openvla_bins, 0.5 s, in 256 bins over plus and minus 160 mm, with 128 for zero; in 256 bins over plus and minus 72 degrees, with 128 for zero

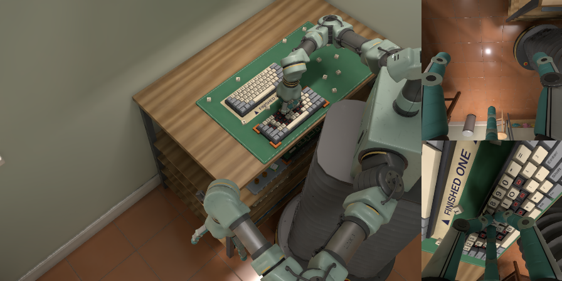R 295 -130 1659, 4 54 84, 65 62 -44, 8, tips 0 -6 145, 13 6 146, -14 7 146. L 36 264 1186, 4 54 84, 33 -80 50, 142, tips 0 82 147, 71 -41 147, -71 -41 147. Base. Camera 1386, -4 -54 -84

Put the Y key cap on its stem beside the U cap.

128 128 128 128 128 128 30 128 123 129 137 131 130 119 132 131 128 128 128 128 128 128 255 128 128 128 128 128 128 128 128 128 128 128 128
